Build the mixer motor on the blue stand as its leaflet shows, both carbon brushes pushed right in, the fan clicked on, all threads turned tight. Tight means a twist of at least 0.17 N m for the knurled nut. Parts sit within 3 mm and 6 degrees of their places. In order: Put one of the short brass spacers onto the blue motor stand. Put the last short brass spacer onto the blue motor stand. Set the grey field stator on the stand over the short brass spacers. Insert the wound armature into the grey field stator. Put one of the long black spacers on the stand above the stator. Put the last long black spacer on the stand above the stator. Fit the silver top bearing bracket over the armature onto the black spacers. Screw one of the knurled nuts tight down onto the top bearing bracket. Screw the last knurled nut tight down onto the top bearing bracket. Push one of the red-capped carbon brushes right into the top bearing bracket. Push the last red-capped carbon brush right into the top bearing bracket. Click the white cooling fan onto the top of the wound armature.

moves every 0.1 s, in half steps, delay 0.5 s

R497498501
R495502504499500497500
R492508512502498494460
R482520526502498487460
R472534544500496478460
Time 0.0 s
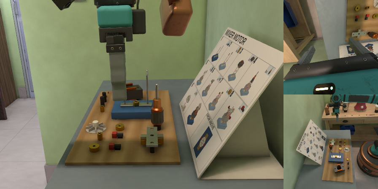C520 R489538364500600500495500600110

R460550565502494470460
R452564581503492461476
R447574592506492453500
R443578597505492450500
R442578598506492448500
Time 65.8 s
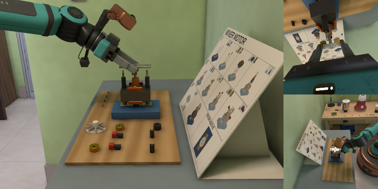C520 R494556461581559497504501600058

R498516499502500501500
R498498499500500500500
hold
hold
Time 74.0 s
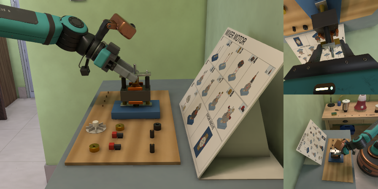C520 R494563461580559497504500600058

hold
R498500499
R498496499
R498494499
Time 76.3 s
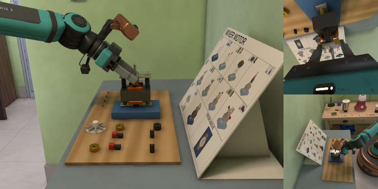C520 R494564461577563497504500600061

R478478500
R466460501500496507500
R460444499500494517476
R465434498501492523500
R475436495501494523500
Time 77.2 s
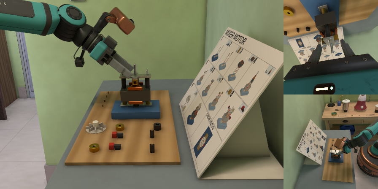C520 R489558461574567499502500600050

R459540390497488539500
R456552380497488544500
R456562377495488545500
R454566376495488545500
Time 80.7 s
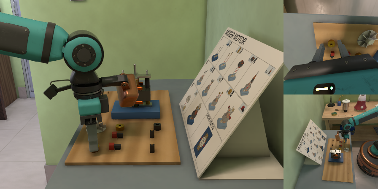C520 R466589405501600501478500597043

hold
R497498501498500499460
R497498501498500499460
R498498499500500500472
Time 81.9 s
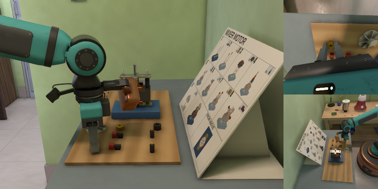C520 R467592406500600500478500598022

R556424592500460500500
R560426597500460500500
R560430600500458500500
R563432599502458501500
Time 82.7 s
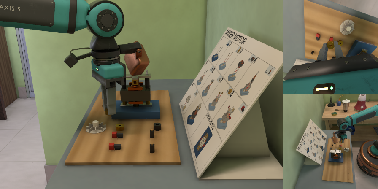C520 R479571425500600499451501587022

R555456586500466500500
R548468574503470499500
R539480560503476499500
R527492545503482499500
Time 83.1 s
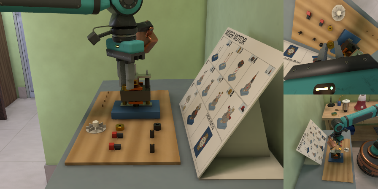C520 R489561441499600499432500573022

R517502529500490500500
R510506514
hold
hold
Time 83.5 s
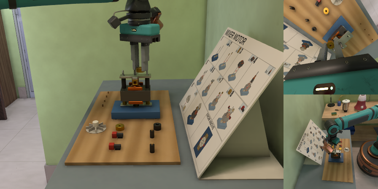C520 R499554456500600499419500559022

hold
hold
hold
R498498496
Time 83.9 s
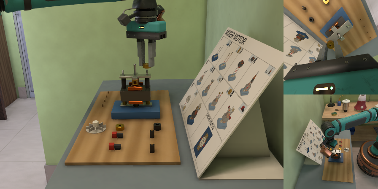C520 R502554461500600499416500554022

hold
R496496495
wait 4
R498498499
R497500498
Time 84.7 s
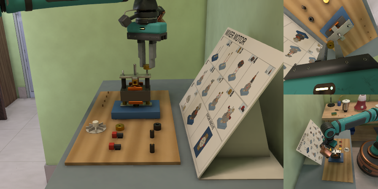C520 R502555461500600499416500554022

R497502498503500499500
R497506498
R498508496
R498510499
R498508499
R498508499
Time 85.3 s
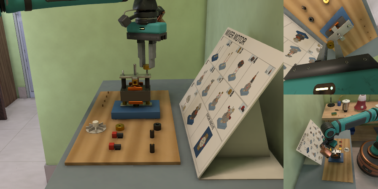C520 R502555461500600499416500554022

R498508499
R498508496
R498506496500524500500
R498502496500570500500
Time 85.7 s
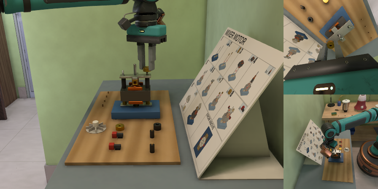C520 R502557461500600500416500554022

R499500497500612500500
R499500497500638500500
R498500499500644500500
R498500499500648500500
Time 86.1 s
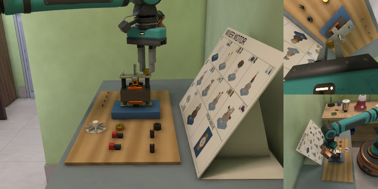C520 R502559461500600500417500555022

R498500499500648500500
R499500497500648500500
R499500497500648500500
R499500497500648500500
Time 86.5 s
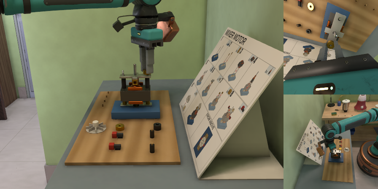C520 R502559461500600500461500592022

R499500497500648500500
R498500499500646500500
R498500499500646500500
R498500499500648500500
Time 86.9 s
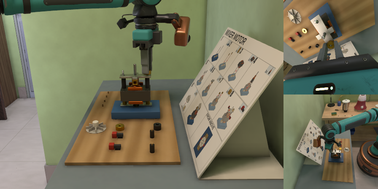C520 R502559461500600500542500591022

R498500499500648500500
R499500497500648500500
R499500497502622501500
R499500497502578501500
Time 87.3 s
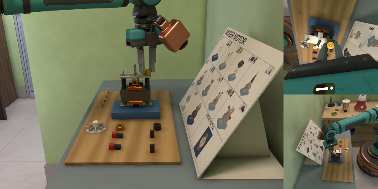C520 R502559461500600500598500520022

hold
hold
R498498499500502500500
hold
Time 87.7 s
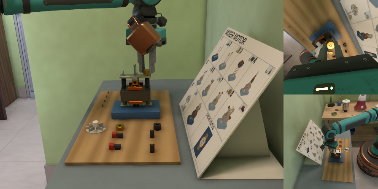C520 R502559461500600500581500442022

hold
R499500497500500500510
R499500497500500500509
hold
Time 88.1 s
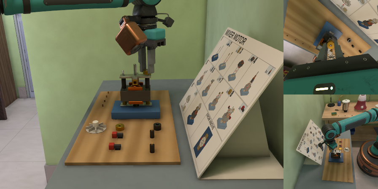C520 R502559461500600500572500430022

R497496498
R497494498500494500500
R497496498500454500500
R498496499500410500500
R498498499500374500500
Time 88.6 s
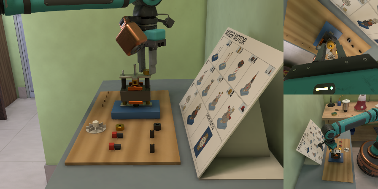C520 R502559461500600500572500430031

R498496499500360500500
R497498498500356500500
R497496498501356498500
R498498496501356498500
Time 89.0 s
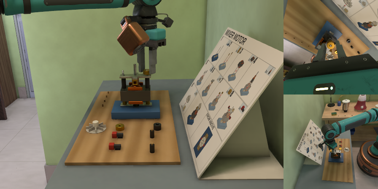C520 R502559461500600500579500439031

R498496496501356498500
R499498497500356500500
R498496499500356500500
R498496499500356500500
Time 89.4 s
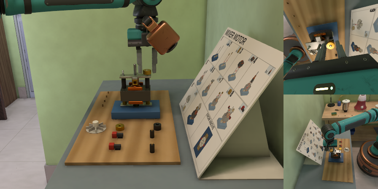C520 R502559461500600500599500513031

R497496498501356498500
R498496496501356498500
R498498496502356501500
R499498497500354500500
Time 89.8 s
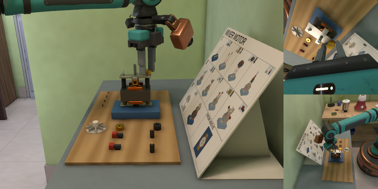C520 R502559461500600500558500582031

R498498499500354500500
R498496499500356500500
R497496498500356500500
R499496497500356500500
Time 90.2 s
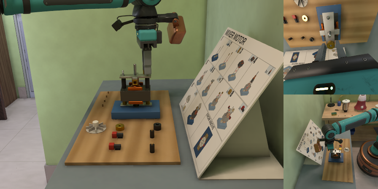C520 R502559461500600500480500598031

R499498497502356501500
R498496499500356500500
R498498499499356502500
R498498499500356500500
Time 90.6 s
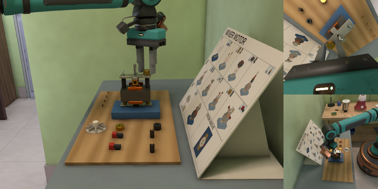C520 R502559461501600500409501542031

R498498499499356502500
R499496497500356500500
R497496498500356500500
R497496498500356500500
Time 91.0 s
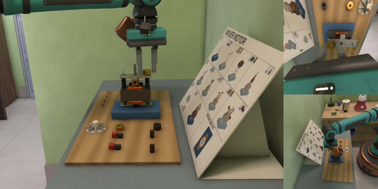C520 R502559461501600500404501472031

R497496498498362499500
R498498499498400499500
hold
hold
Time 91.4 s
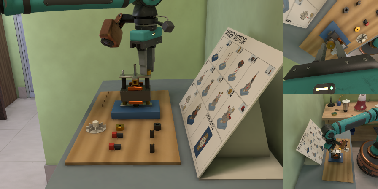C520 R502559461500600501465501406031

R498496496500496500469
R498496496500500500500
hold
hold
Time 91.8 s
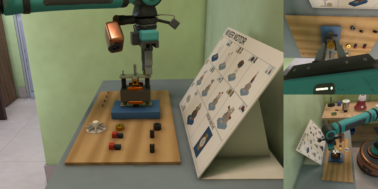C520 R502559461500600500525500403031

R497496498500508500500
R497496498500546500500
R497496498500592500500
R497496498500628500500
R498496499500642500500
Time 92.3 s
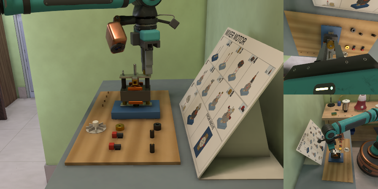C520 R502559461500600500529500404024

R498496499500646500500
R498496499502646501500
R499496497502646501500
R499496497502646501500
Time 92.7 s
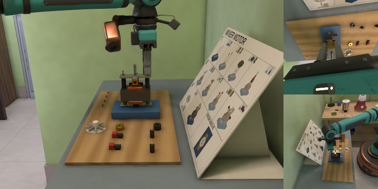C520 R502559461500600500500500400024

R499496497501646498500
R498496499501646498500
R498496499501646498500
R498496499500648500500
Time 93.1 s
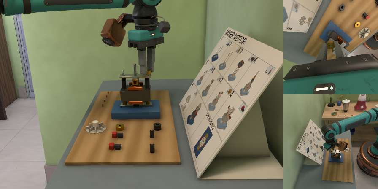C520 R502559461500600500419500441024

R498496499500648500500
R499496497500646500500
R499496497501646498500
R499496497499646497500
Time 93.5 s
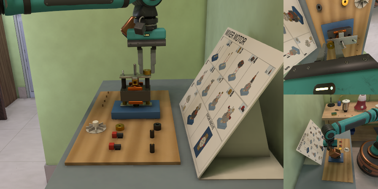C520 R502559461500600500402500520024

R499496497499646497500
R499496497498646499500
R499494497500646500500
R499494497500646500500
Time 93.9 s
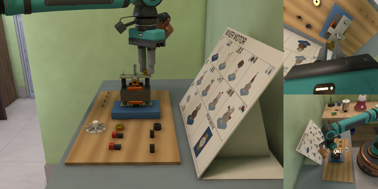C520 R502559461499600500449500586024

R499494497498646499500
R499494497498646499500
R499494497498646499500
R499494497500648500500
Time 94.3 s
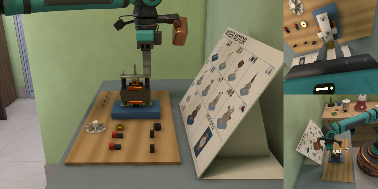C520 R502559461500600500520500598024

R499494497500648500500
R499494497500646500500
R499494497499646502500
R498494496500638500500
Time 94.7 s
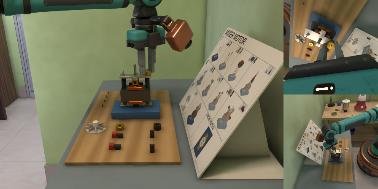C520 R502560461500600501586500551024

R498494496500600500500
R498494496500554500500
hold
hold
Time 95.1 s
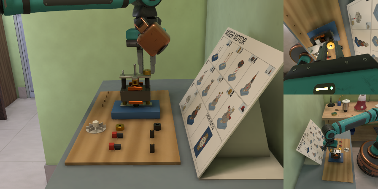C520 R502560461500600500596500471024

hold
R498494496500500500500
hold
hold
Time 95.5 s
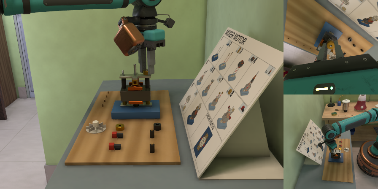C520 R502560461500600500567500426024

R498494496500500500510
R498494496500498500507
R498496499
hold
R498498499500476500500
R498496499500432500500
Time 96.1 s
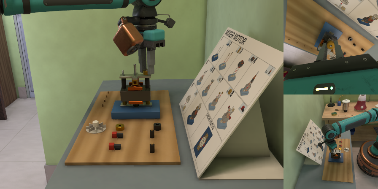C520 R502559461500600500566500425034

R497496498500388500500
R498498499500362500500
R497498498500354500500
R499498497500354500500
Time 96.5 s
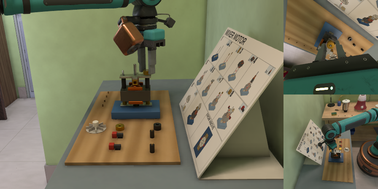C520 R502559461500600500566500425031

R498496496500354500500
R499496497501354498500
R497496498501354498500
R497496498501354498500
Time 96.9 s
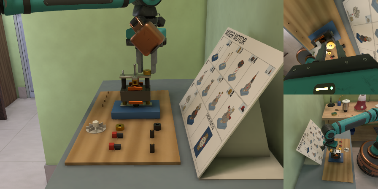C520 R502559461500600500597500476031

R497498498501354498500
R498498499500354500500
R498498499500354500500
R498496499500354500500
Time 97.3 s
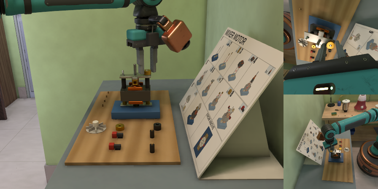C520 R502559461500600500577500564031

R498496496501354498500
R498496496501354498500
R498496496500354500500
R498498499500352500500
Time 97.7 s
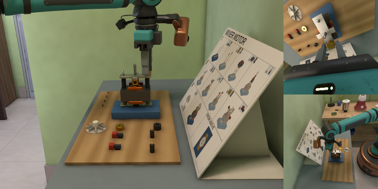C520 R502559461500600500504500600031

R498498499500352500500
R498498499502354501500
R499496497500354500500
R499496497499354502500
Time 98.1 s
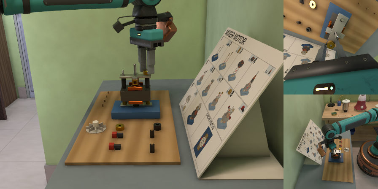C520 R502559461501600500436501577031

R499496497499354502500
R498496499499354502500
R498498499500354500500
R497498498500354500500
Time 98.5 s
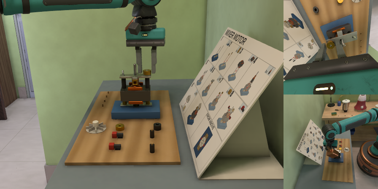C520 R502559461501600500400501504031

R497498498500354500500
R497496498500354500500
R498496499500378500500
R498496499498422499500
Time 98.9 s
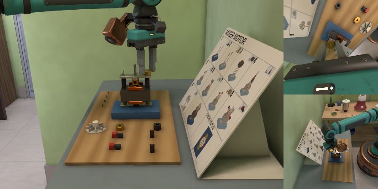C520 R502559461500600500438500422031

hold
hold
R498498496500500500469
hold
